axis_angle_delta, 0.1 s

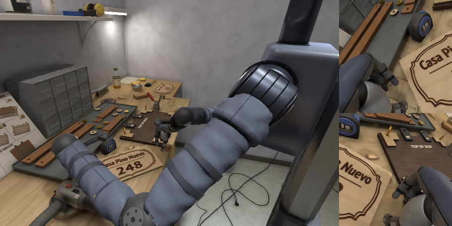R 440 54 66, 7 14 -99, 91 -42 0, 17, tips 15 24 124, 15 69 125, 6 43 74, -10 40 66, -21 39 60. L 573 337 66, -7 -14 -99, -91 42 0, 17, tips 15 -24 124, 15 -69 126, 6 -44 74, -10 -40 66, -21 -39 59. Base. Camera 29 627 586, 48 -75 -45, -83 -55 4

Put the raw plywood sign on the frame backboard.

right position: 0.0 0.0 -2.4; rotation: 0.30 0.55 -0.78 0.6; gripper: 1.7; thumb: 0.0 0.0 0.0; index: 0.0 0.0 0.0; middle: 0.0 0.0 0.0; ring: -0.1 0.0 0.0; little: 0.0 0.0 0.0
left position: 0.1 0.0 -2.5; rotation: -0.03 0.00 -1.00 0.5; gripper: 1.7; thumb: 0.0 0.0 0.0; index: 0.0 0.1 0.0; middle: 0.0 0.1 0.0; ring: 0.0 0.0 -0.1; little: 0.0 0.0 0.1
base: 0.0 0.0 0.0
